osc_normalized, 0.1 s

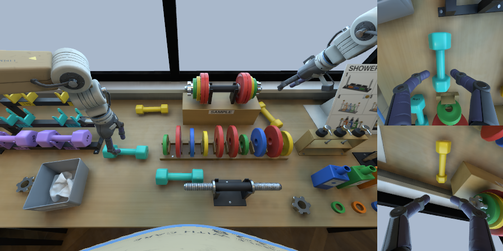R 602 -396 198, 39 14 -91, -34 94 0, 41, tips 0 -29 146, 0 29 147. L 401 255 95, 0 0 -100, 100 -3 0, 42, tips 0 29 146, 0 -29 146. Base. Head 0 52. Camera 96 -1 597, 61 0 -79, 0 -100 0

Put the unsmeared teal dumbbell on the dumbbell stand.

[-0.002, -0.001, 0.001, 0.000, 0.000, 0.000, 0.33, 0.000, 0.000, 0.000, 0.000, 0.000, 0.000, 0.002, -0.004, -0.003, 0.002, 0.007, 0.002, 0.34, 0.000, 0.000, 0.000, 0.000, 0.000, 0.000, 0.000, 0.000, 0.000, 0.000, 0.000]
